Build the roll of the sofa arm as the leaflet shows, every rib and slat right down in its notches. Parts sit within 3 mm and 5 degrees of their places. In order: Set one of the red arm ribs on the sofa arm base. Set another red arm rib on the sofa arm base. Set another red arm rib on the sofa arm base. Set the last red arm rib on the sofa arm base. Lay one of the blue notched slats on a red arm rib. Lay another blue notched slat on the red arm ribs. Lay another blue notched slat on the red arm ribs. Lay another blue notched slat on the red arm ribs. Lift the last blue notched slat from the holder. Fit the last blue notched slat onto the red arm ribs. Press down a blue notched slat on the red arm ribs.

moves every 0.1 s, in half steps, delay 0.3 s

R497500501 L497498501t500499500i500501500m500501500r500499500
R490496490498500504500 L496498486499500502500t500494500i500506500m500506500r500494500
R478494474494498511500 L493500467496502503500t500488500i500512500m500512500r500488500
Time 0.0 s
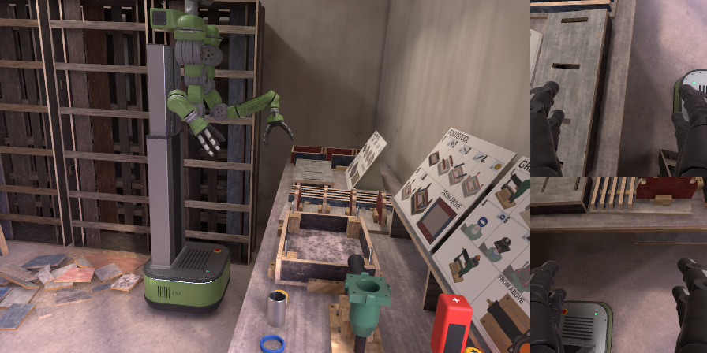C516 R450578650567574505496510401126t518426647i518574647m482574647r482426647e413550721 L521587755519583448403523502126t518574647i518426647m482426647r482574647e436558797

R461490454491498518500 L488502441494504503500t500488500i500512500m500512500r500488500
R447488438487498525500 L485502422492506507500t500491500i500511500m500511500r500489500
R438484426484498530500 L481502408491506509500t500494500i500511500m500511500r500489500
R434484421485496533500e493478437 L481502401491506509500t500495500i500511500m500511500r500489500e508500489
R434482421484496534500e494472440 L480502398491506509500t500495500i500511500m500511500r500489500e520500475
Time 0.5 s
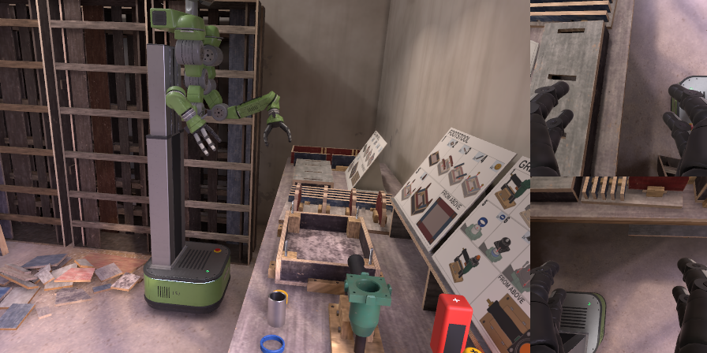C516 R445577643559580502497504400126t518426647i518574647m482574647r482426647e413550716 L520587746516582445402521503107t518562647i518438647m482438647r482562647e437557796

R434482421482498533500e494478444 L482502399491506509500t500494500i500511500m500511500r500489500e525498470
R434482421482498533500e495492443 L481502401490506510500t500492500i500511500m500511500r500489500e526496469
R434482421481496535500e495494443 L479502400488506509500t500492500i500511500m500511500r500489500e525492466
R436480420480494532500 L479502400488506509500t500491500i500512500m500512500r500488500e526488464
R440478418480494532500 L480502398488508509500t500491500i500510500m500510500r500490500
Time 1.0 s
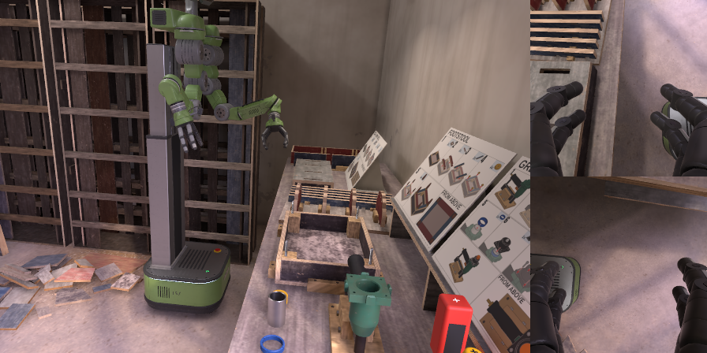C516 R428574621535593490501489401126t518426647i518574647m482574647r482426647e411545699 L516588719506578438401513507083t518553647i518454647m482454647r482546647e443557790

R444474415481492531500 L482500399489508508500t500491500i500505500m500505500r500495500
R449470413480488528500 L482500399491506509500t500490500i500504500m500504500r500496500
R456464413479484527500 L481502405491504509500t500499499i500503499m500503499r500497499
R462460414480480525500 L482502415491504509500t500490498i500518496m500518496r500482496
R469456418481478522500 L486500433492504507500t500497500i500501500m500501500r500499500
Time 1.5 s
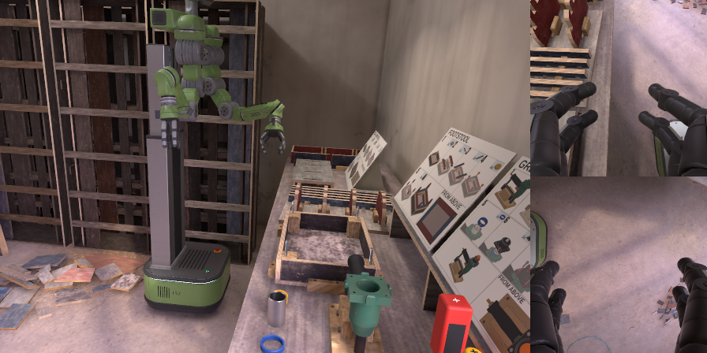C516 R412568597509596475513474404126t518426647i518574647m482574647r482426647e410545682 L512589691495572431401505513056t518539647i518467647m482467647r482533647e451553780

R478456422484476517500 L491498454494504503500t500495501i500497501m500497501r500503501
R486462438486480513500 L494498474495502502500t500499501
R492470457491484509500 L496498491497500501500t500499500
R496482478494490503500
hold
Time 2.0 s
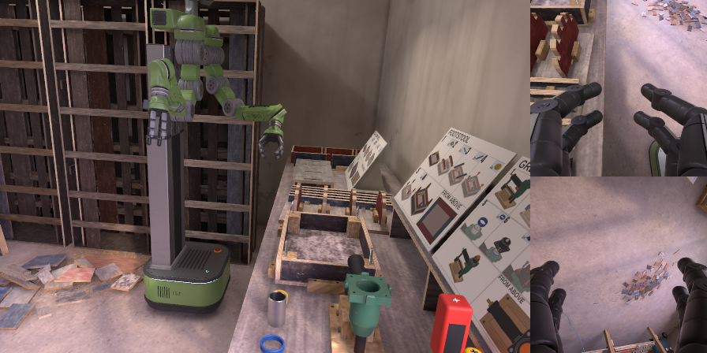C516 R404558574498592461536465414126t518426647i518574647m482574647r482426647e409543664 L509590672488568427401500517044t518532647i518472647m482472647r482528647e457548769

R498496504497500501500
hold
hold
R499500502
hold
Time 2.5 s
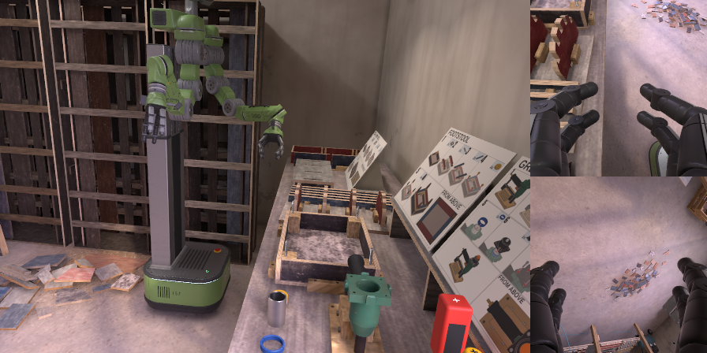C516 R404555569498591458542463417126t518426647i518574647m482574647r482426647e409541660 L508590671488567427401500517046t518531647i518469647m482469647r482531647e458547768

L497498505
hold
R497498505
hold
hold
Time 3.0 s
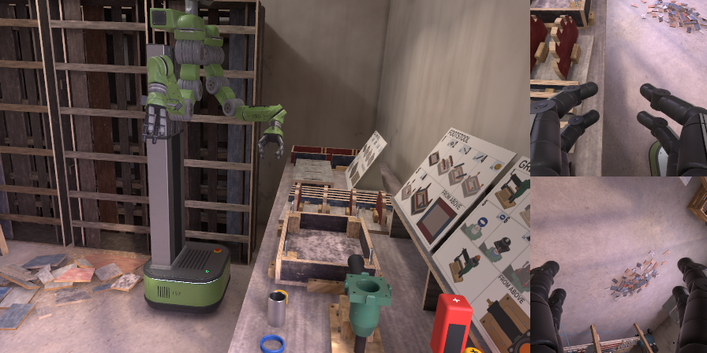C516 R404555569498591458542463417126t518426647i518574647m482574647r482426647e409541660 L508590672488567427401500517046t518531647i518469647m482469647r482531647e458547768

B501499500
B504494500
B510485499
B516475499
L502502492 B522466499
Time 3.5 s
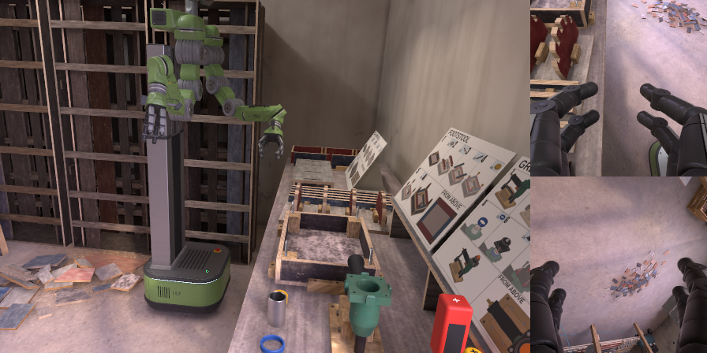C516 R404555569498591458542462417126t518426647i518574647m482574647r482426647e409541660 L508590671488567427401500517046t518531647i518469647m482469647r482531647e458547768

B528458499
B532453498
B534449498
B534448498
B534448498
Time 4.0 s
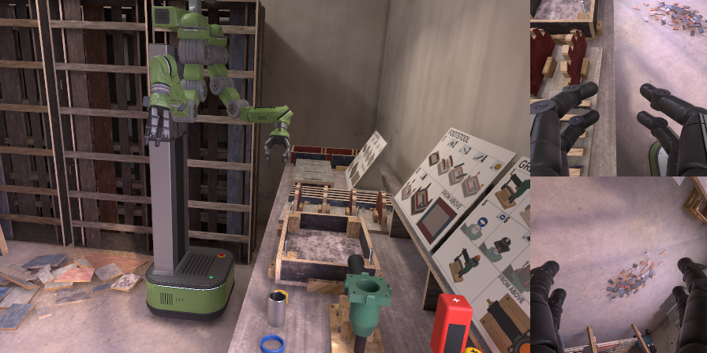C516 R412555552498590458542462417126t518426647i518574647m482574647r482426647e416541645 L517589653487567427401500517046t518531647i518469647m482469647r482531647e466547753

B532451498
B529456499
B525463499
B520471499
B514480499
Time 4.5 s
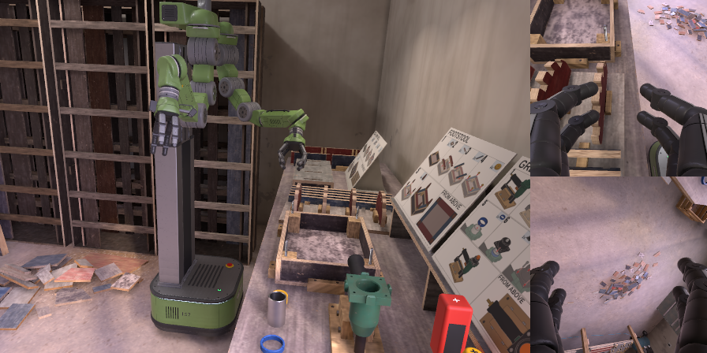C516 R426555522497591458541463417126t518426647i518574647m482574647r482426647e431541616 L531590623487567427402500518046t518531647i518469647m482469647r482531647e480547723

B507490499
hold
hold
hold
hold
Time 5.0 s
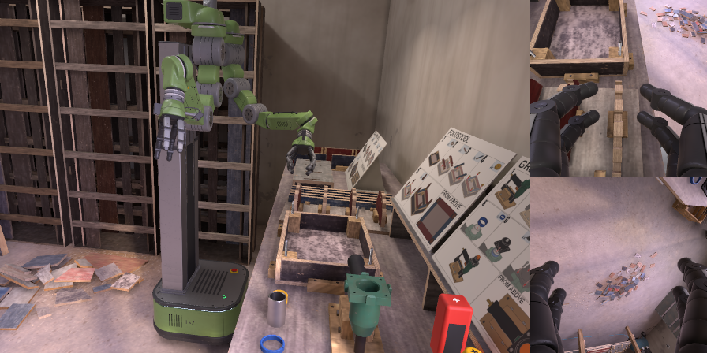C516 R432555510497591458541463417126t518426647i518574647m482574647r482426647e438541601 L538590610486567427402500518046t518531647i518469647m482469647r482531647e488548709

hold
hold
hold
hold
hold
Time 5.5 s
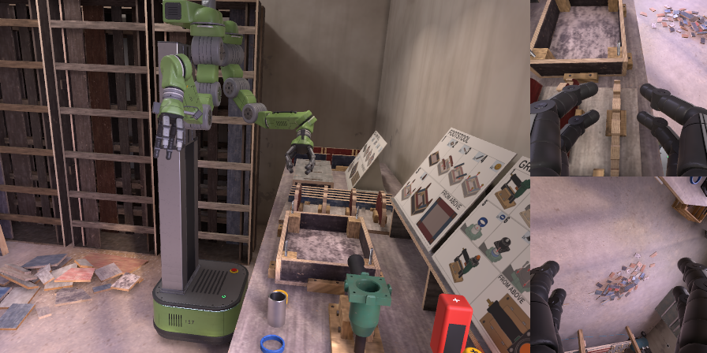C516 R431555511497591458541463417126t518426647i518574647m482574647r482426647e438541601 L537590611486567427402500518046t518531647i518469647m482469647r482531647e488547708

hold
L499530502t500496500i500504500m500504500r500496500
L500564500t500495500i500505500m500505500r500495500
L499582502t500495500i500506500m500506500r500494500
L500580504t500495500i500506500m500506500r500494500
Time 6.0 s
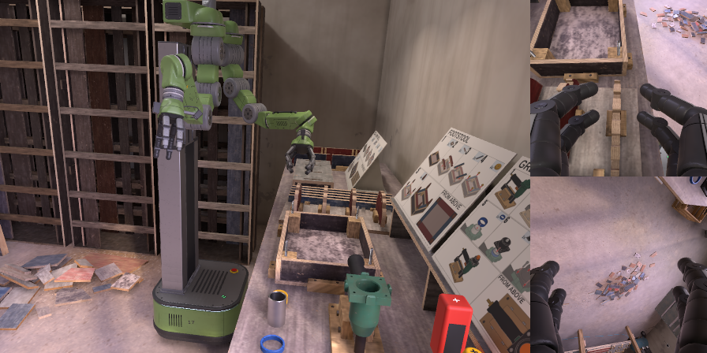C516 R431555511497591458541462417126t518426647i518574647m482574647r482426647e438541601 L537590611487567427402500518046t518531647i518469647m482469647r482531647e488547708

L500574504t500495500i500505500m500506500r500494500
L498564504t500495500i500506500m500506500r500494500
L498550504t500495500i500506500m500506500r500494500
L498536504t500495500i500506500m500506500r500494500
L498518504t500495500i500506500m500506500r500494500
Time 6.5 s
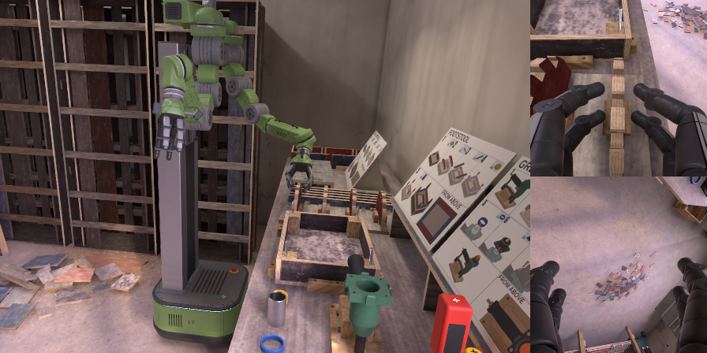C516 R431555510497591458541463417126t518426647i518574647m482574647r482426647e438541601 L538611611486567427402500519029t518523647i518477647m482478647r482522647e490547707

Lt500495500i500506500m500506500r500494500
Lt500495500i500506500m500506500r500494500
Lt500495500i500506500m500506500r500494500
Lt500499500i500502499m500503499r500498499
Lt500487494i500520490m500521490r500479490
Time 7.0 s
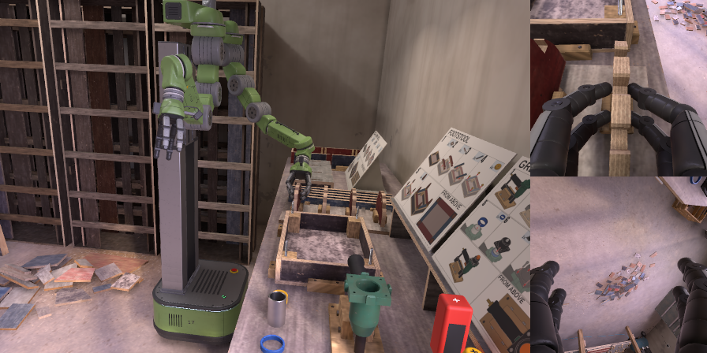C516 R431555510497591458541463417126t518426647i518574647m482574647r482426647e438541601 L538617611486567427402500518013t518515647i518486647m482486647r482514647e493545705

L499500502t500474485i500537476m500538475r500463476
Lt500466477i500546464m500547463r500453463
Lt500467478i500545465
L498494504t500468479r500455465
L498480504t500469480
L499466502
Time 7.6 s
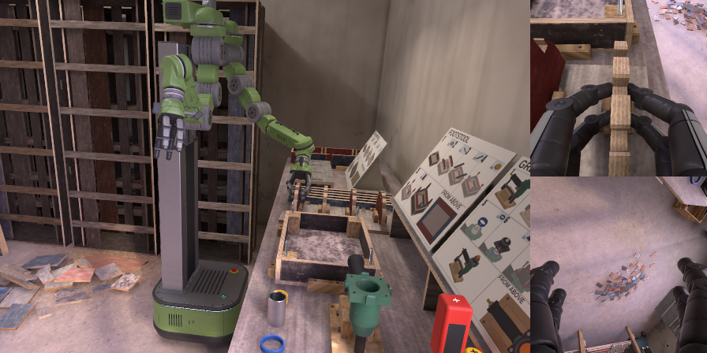C516 R431555510497591458541463417126t518426647i518574647m482574647r482426647e438541601 L538618611486567427402500518007t518512646i518489646m482488646r482511646e493545704

L497458501
L498454504
L500448513
L503440524
L507434547
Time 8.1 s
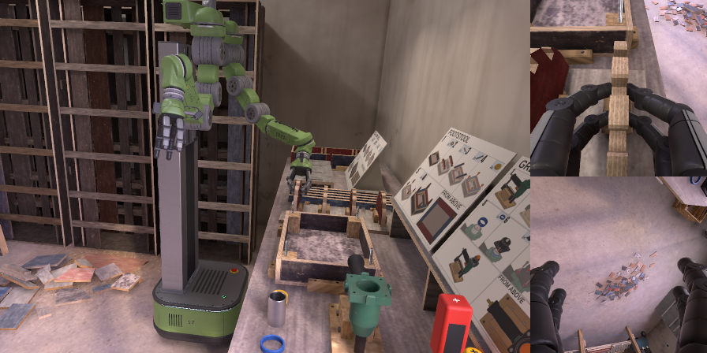C516 R431555511497591458541463417126t518426647i518574647m482574647r482426647e438541601 L538612611487567427402500518007t518511645i518488646m482488646r482511646e491547706

L509430568498498499500
L513436585499488502500
L515448590499478502500
L516466579499468502500
L516484568499464502500
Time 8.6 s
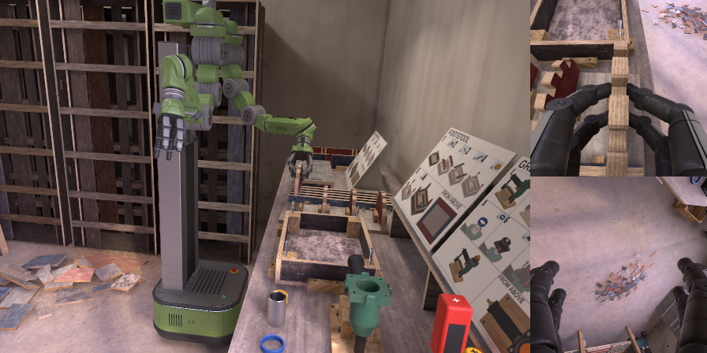C516 R431555510497591458541463417126t518426647i518574647m482574647r482426647e438541601 L539596620488567427401501517007t518511645i518488646m482488646r482511646e485551714

L516494559500462500500
L518498555500462500500
L517500552500460500500
L517498552500460500500
L514498553500460500500
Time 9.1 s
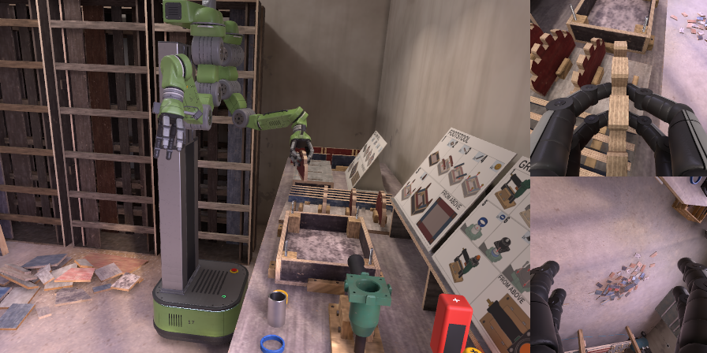C516 R431555511497591458541462417126t518426647i518574647m482574647r482426647e438541601 L544589640508567426401500489007t518511645i518488646m482488646r482511646e473556727

L514498553500462500500
L514498553498462499500
L515498551498460499500
L515500551500460500500
L515500551500460500500e476506514
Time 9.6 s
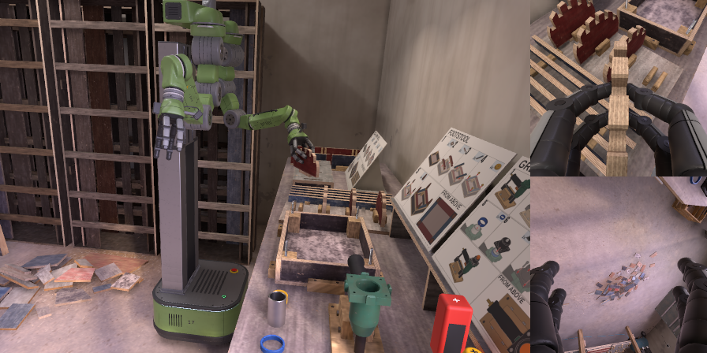C516 R431555511497591458541462417126t518426647i518574647m482574647r482426647e438541601 L549589654533567434411499454007t518511645i518488646m482488646r482511646e462559734

L517500552500460500500e479506514
L517498552500460500500e483502511
L518496551500460500500e486498509
L515500551500460500500e489500508
L516500550500460500500
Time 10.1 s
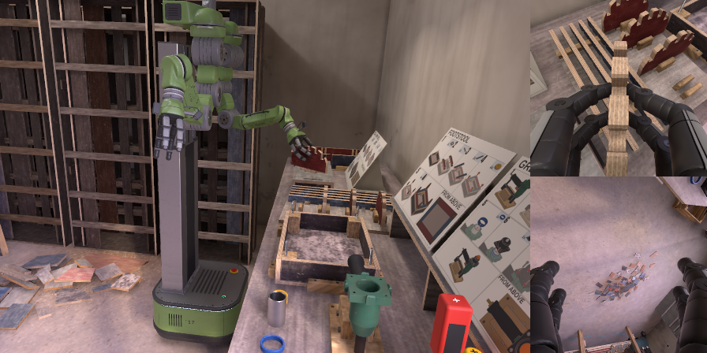C516 R431555511497591458541463417126t518426647i518574647m482574647r482426647e438542601 L553589668555567450433498426007t518511645i518488646m482488646r482511646e454560739

L516500550500462500500
L518502551500462500500
L516510550501462498500
L514534542501468498500
L509556530500478500500
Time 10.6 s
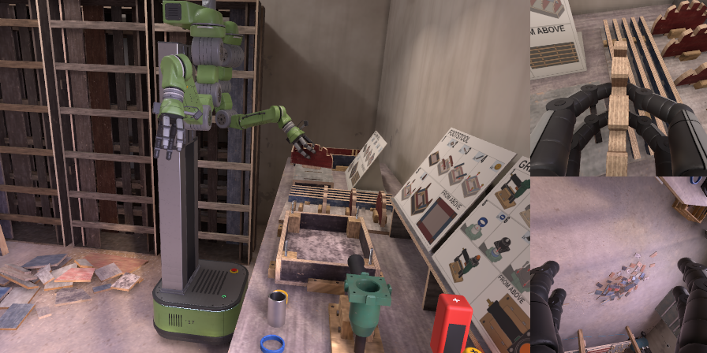C516 R431555511497591458541462417126t518426647i518574647m482574647r482426647e438541601 L558589682569567471464498407007t518511645i518488646m482488646r482511646e451560741

L505558516502488501500
L501542507
L498522504500498500500
hold
hold
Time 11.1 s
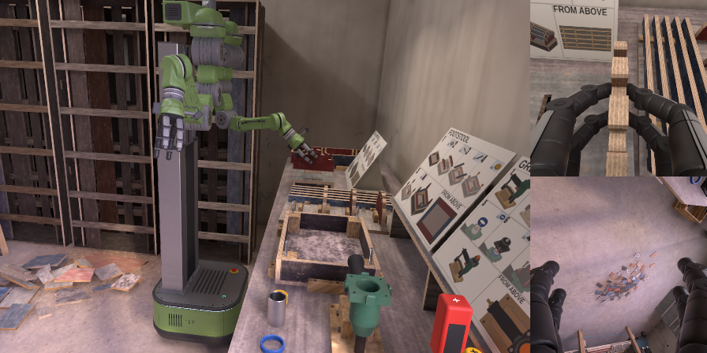C516 R431555511497591458541462417126t518426647i518574647m482574647r482426647e438541601 L562598692573567489487498401007t518511645i518488646m482488646r482511646e451560741

hold
L500506500
L502512496501500498500
L502514496503498499500
L501514498
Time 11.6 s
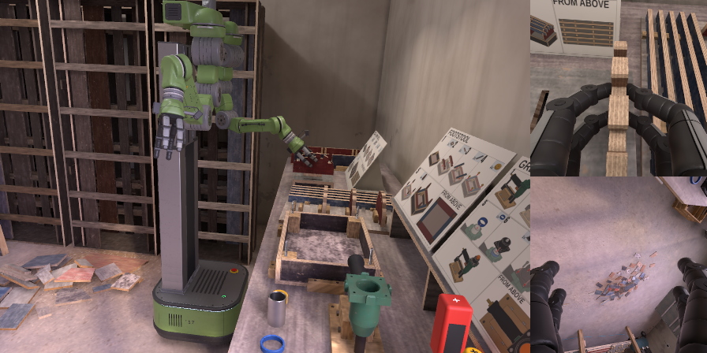C516 R431555511497591458541462417126t518426647i518574647m482574647r482426647e438541601 L562601692573567490488498401007t518511645i518488646m482488646r482511646e451561741

L500516500
L499518502
L498518504
L499514502
L499508502
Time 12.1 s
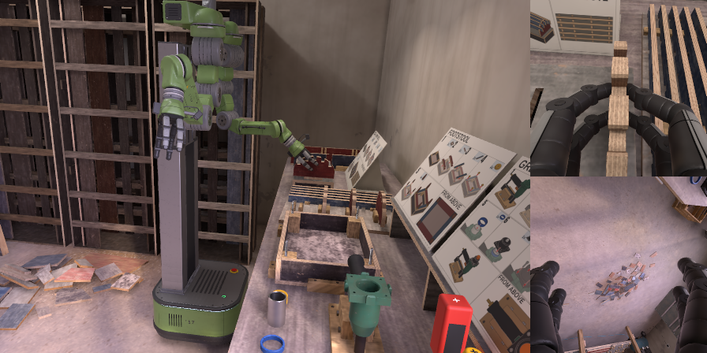C516 R431555510497591458541463417126t518426647i518574647m482574647r482426647e438541601 L563606691574567491489499401007t518511645i518489646m482488646r482511646e453561740

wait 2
Lt500483492i500526486m500527486r500474487
Lt499500500i500501500m500501500r500499500
Lt500501500i500499500m500499500r500501500
Lt500501500i500499500m500499500r500501500
Lt500501499i500499499m500499499r500501499
Lt500502499i500499499m500499499r500502499
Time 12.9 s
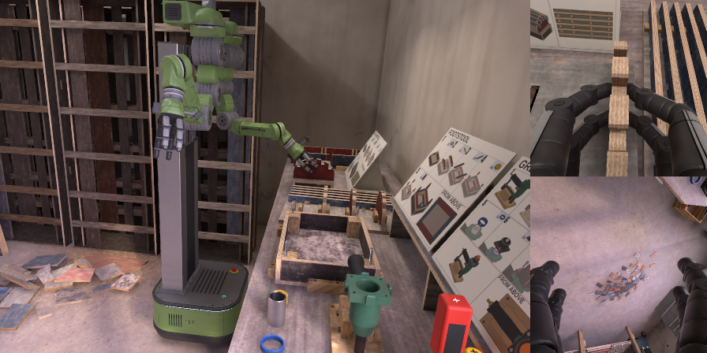C516 R431555511497591458541462417126t518426647i518574647m482574647r482426647e438541601 L563608691574567491489499401010t518513646i518487646m482487647r482512647e453561740

Lt500510500i500491500m500491500r500510500
Lt500516501i500484500m500484500r500516500
Lr500515500
Li500490500r500510500
hold
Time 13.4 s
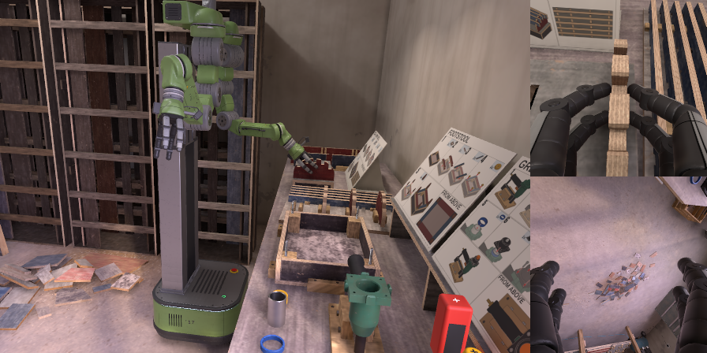C516 R431555511497591458541463417126t518426647i518574647m482574647r482426647e438541601 L562609691574567491489499401022t518519646i518482646m482481646r482518646e453561740

hold
L499488502
L499468502
L499442502
L499416502
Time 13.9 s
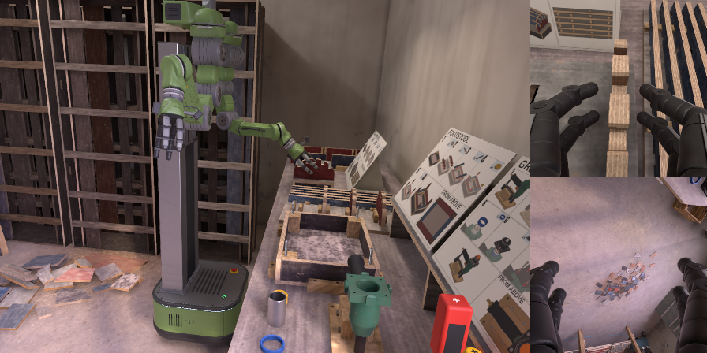C516 R431555511497591458541462417126t518426647i518574647m482574647r482426647e438541601 L562609691574567491489499401045t518530646i518469646m482469646r482531646e453561740

L499404502500504500500
L499400502500510500500
L495418504500518500500
L493450505500528500500
L493480505500536500500
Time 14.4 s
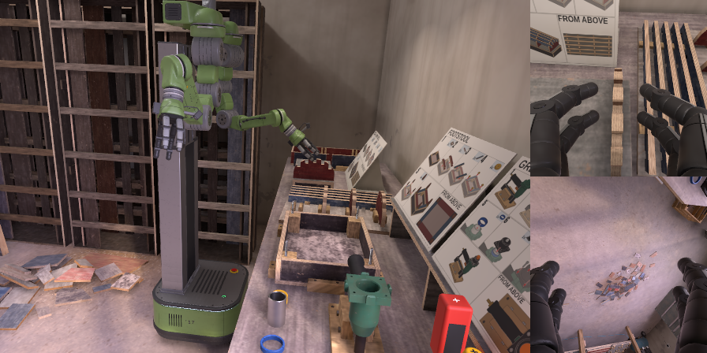C516 R431555511497591458541462417126t518426647i518574647m482574647r482426647e438541601 L562590691574567490487499401045t518530646i518469646m482469646r482531646e453560740

L493494505500538500500
L493498505500538500500
L494500503500536500500
L494502503500536500500
L494502503500538500500
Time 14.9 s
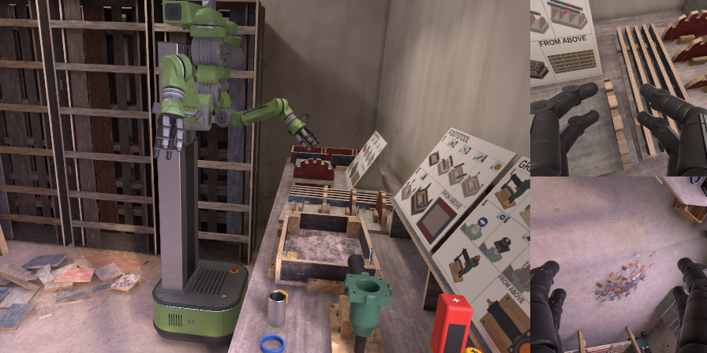C516 R431555511497591458541462417126t518426647i518574647m482574647r482426647e438541601 L560580691568567469459500409045t518531646i518469646m482469646r482531646e450558741

L493502505500538500500
L493500505500538500500
L494500503499538502500
L494500503499538502500
L494500503500538500500
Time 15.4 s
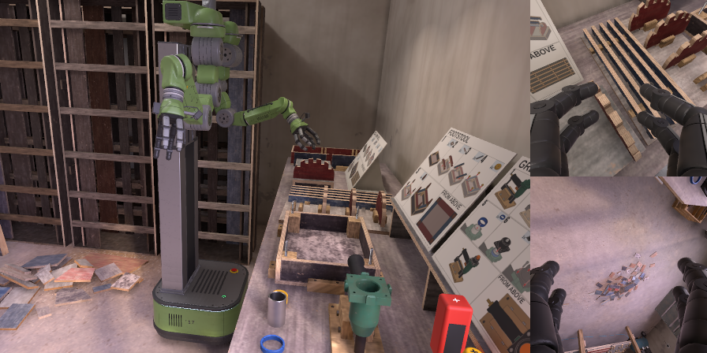C516 R431555511497591458541462417126t518426647i518574647m482574647r482426647e438541601 L558581691554567449431500428045t518531646i518469646m482469646r482531646e452558740

L494500503500538500500
L494500503500536500500
L494500503499536502500
L494500503499538502500
L494500503500538500500
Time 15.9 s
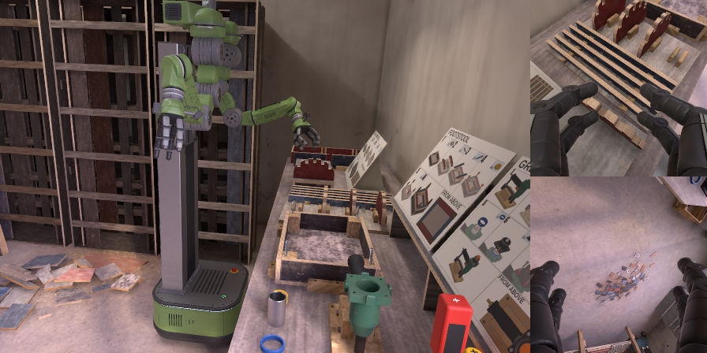C516 R431555511497591458541462417126t518426647i518574647m482574647r482426647e438541601 L556581691533567433410500456045t518531646i518469646m482469646r482531646e460557739

L495500502500536500500
L495500502500534500500
L494500503500528500500
L496498503500520500500
L496498503500510500500
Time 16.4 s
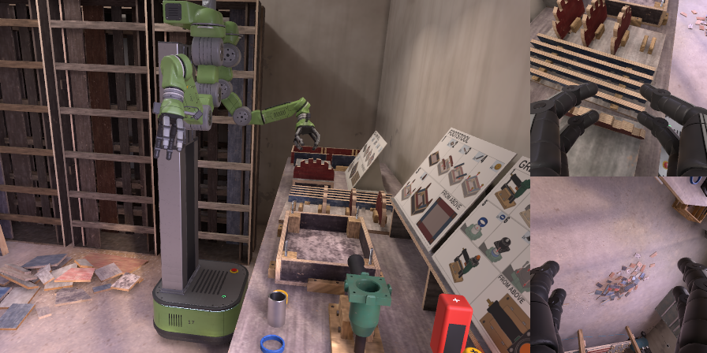C516 R431555511497591458541462417126t518426647i518574647m482574647r482426647e438541601 L554581690509567426401500488045t518531646i518469646m482469646r482531646e472555739

L496498503500504500500
hold
hold
Le505508498
hold
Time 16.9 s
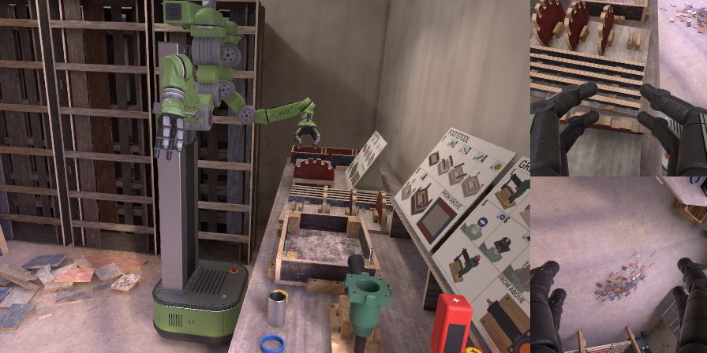C516 R431555511497591458541462417126t518426647i518574647m482574647r482426647e438541601 L553581690499567426400500501045t518531646i518469646m482469646r482531646e478553739

hold
hold
L499498502 B502498499
B507492497
B515484493
B523475490
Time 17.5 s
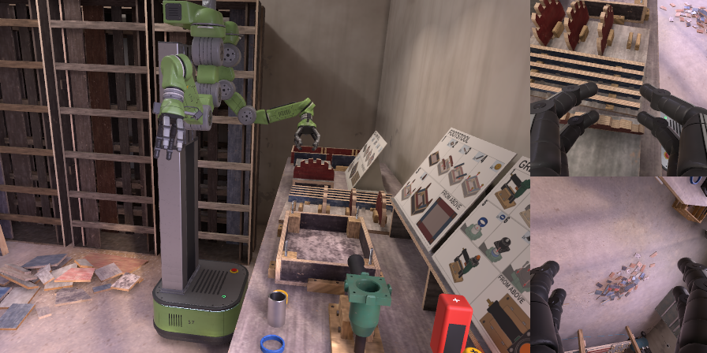C516 R431555511497591458541463417126t518426647i518574647m482574647r482426647e438541601 L553582690499567426400500501045t518531646i518469646m482469646r482531646e478554739

B530468486
B535461484
B539456482
B543452480
B545450479
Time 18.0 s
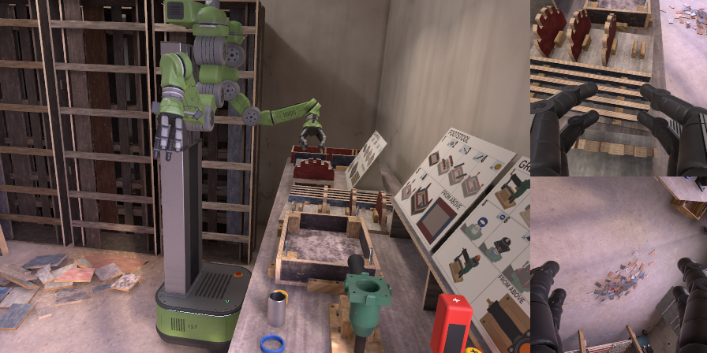C516 R433554501496590457538462416126t518426647i518574647m482574647r482426647e443541589 L560581677498566425400501504045t518531646i518469646m482469646r482531646e487554727

B545450479
B543451480
B541454481
B537458482
B532464484
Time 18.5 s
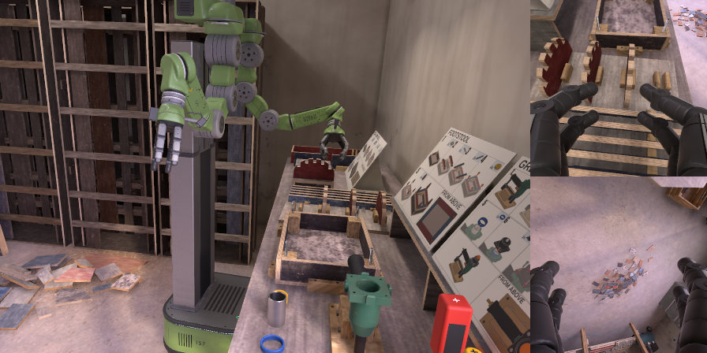C516 R439555471493591458532463413126t518426647i518574647m482574647r482426647e454541560 L578582638492567426401500511045t518531646i518469646m482469646r482531646e508554694

B526471488
B520479491
B512488495
hold
hold
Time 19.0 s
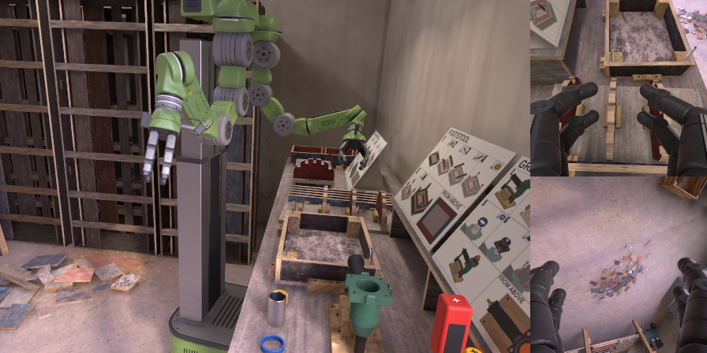C516 R441555447490591459527463411126t518426647i518574647m482574647r482426647e461541536 L590582605487567427402500517045t518531646i518469646m482469646r482531646e523554666

hold
hold
hold
hold
hold
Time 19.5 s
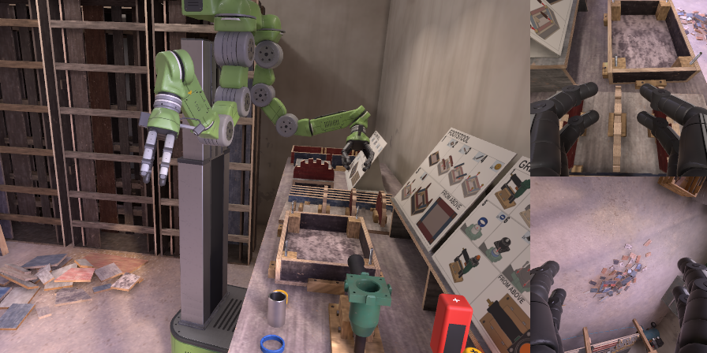C516 R441554445490590459526462411126t518426647i518574647m482574647r482426647e463541532 L592581602487567427402500518045t518531646i518469646m482469646r482531646e526554662

hold
hold
hold
L498528504m500501500
L497560501t500496500i500504500m500505500r500496500
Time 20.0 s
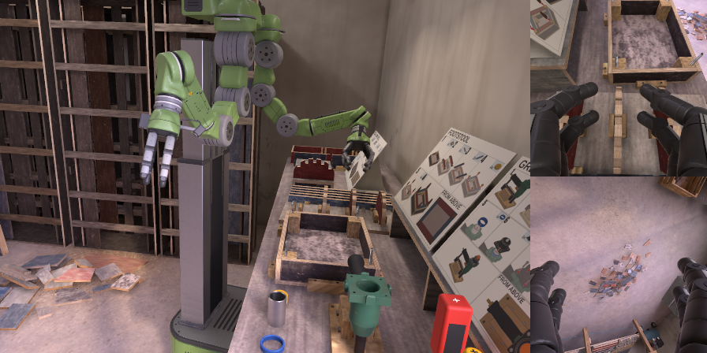C516 R441555444490591459526463411126t518426647i518574647m482574647r482426647e463541532 L592582600487567427402500518045t518531646i518469646m482469646r482531646e526554662

L497582501
L499590502t500496500i500504500m500505500r500496500
L498588504t500496500i500504500m500505500r500496500
L497578505t500496500i500504500m500504500r500496500
L497568505t500496500i500504500m500504500r500496500
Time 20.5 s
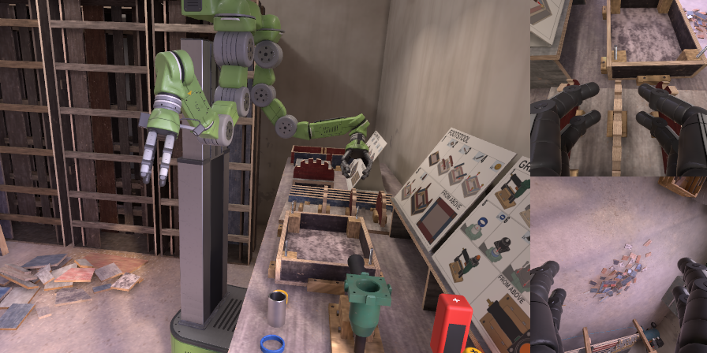C516 R441555444490591459526462411126t518426647i518574647m482574647r482426647e463541532 L592592601486567427402500518040t518528646i518472646m482472646r482528646e525556662

L498560504t500496500i500504500m500504500r500496500
L499546502t500496500i500504500m500504500r500496500
L499534502t500496500i500504500m500504500r500496500
L499518502t500496500i500504500m500504500r500496500
L498506504t500496500i500504500m500504500r500496500
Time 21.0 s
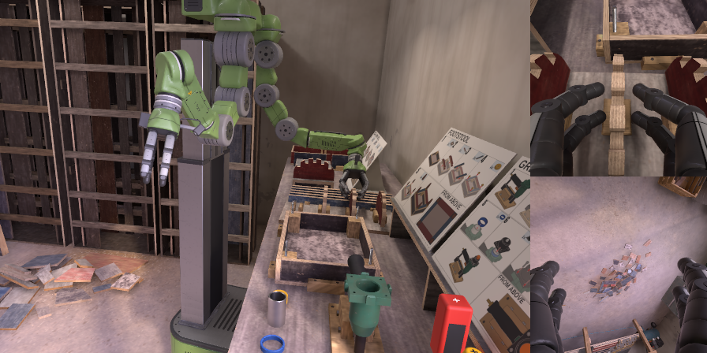C516 R441555445490591459526462411126t518426647i518574647m482574647r482426647e463541532 L592613601486566427402500519029t518522646i518477646m482478646r482523646e526558662

Lt500496500i500504500m500504500r500496500
Lt500496500i500504500m500504500r500496500
Lt500496500i500504500m500504500r500496500
Lt500496500i500504500m500505500r500496500
Lt500501500i500504500m500499500r500496500
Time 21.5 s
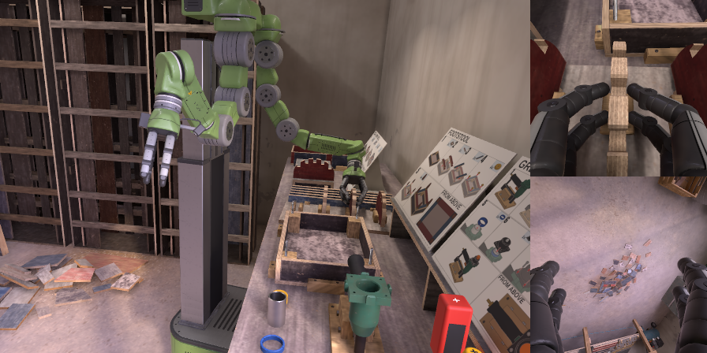C516 R441555444490591459526463411126t518426647i518574647m482574647r482426647e463541532 L592617601487567427402500518017t518516646i518483646m482484646r482517646e526558662

Lt500501500i500499500m500499500r500496500
L499496502t500491497i500511496m500513495r500489496
L499484502t500477489i500530484m500532483r500471484
L499468502t500467480i500544469m500545468r500458469
L498460504t500467478i500545466m500546465r500456466
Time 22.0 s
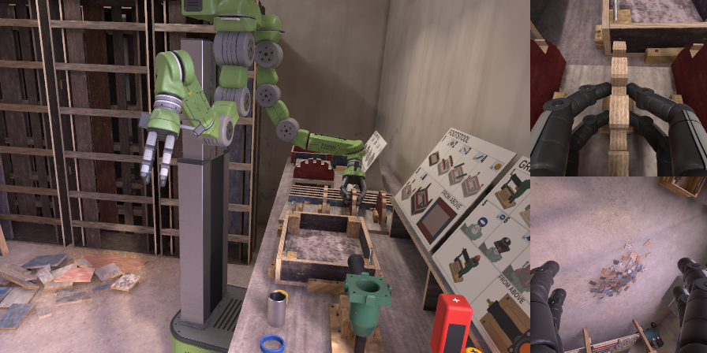C516 R441555444490591459526463411126t518426647i518574647m482574647r482426647e463541532 L592617601487567427402500518013t518514647i518486647m482485647r482514647e526558662

L500454504
L500448509
L501440514
L504426527
L507412542
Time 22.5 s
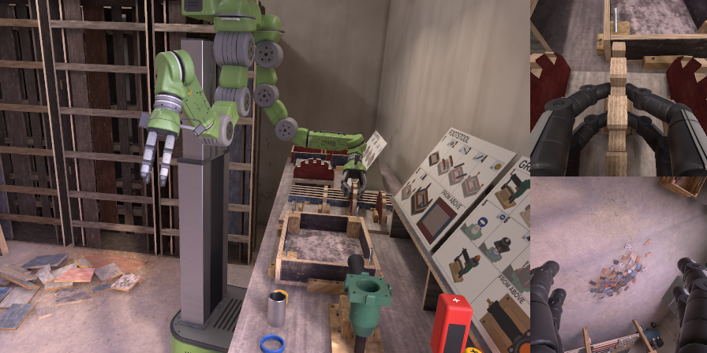C516 R441555444490591459526463411126t518426647i518574647m482574647r482426647e463541532 L592610601487567427402500518007t518510646i518488646m482488646r482511645e525558662

L508406552
L507406558
L505416571499496502500
L500432584499490502500e494488520
L495452597499482502500
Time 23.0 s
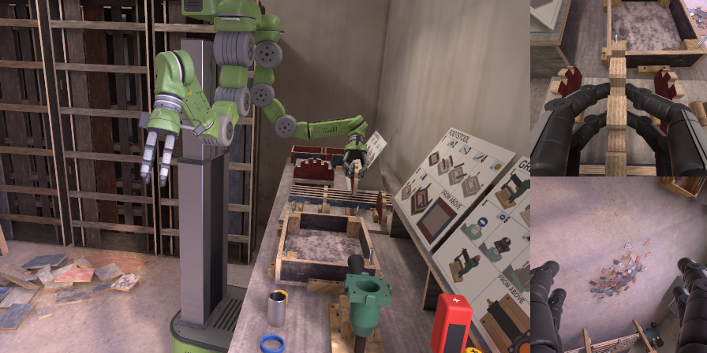C516 R441555444490591459526463411126t518426647i518574647m482574647r482426647e463541532 L593590609487567427402501518007t518510645i518487646m482488646r482511645e524555664

L493470605500478500500
L490486611500474500500
L489496612499472502500
L488500611499472502500
L488500611500472500500
